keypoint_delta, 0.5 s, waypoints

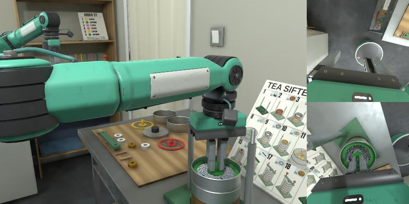R 135 292 526, 1 100 1, -99 1 -16, 10. L -475 144 1245, 0 100 0, 51 0 -86, 110. Base. Camera 419, -1 26 97, 100 2 0

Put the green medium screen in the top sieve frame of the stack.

R500513500491500498511499501 L500500500500500500500500500 B500500500
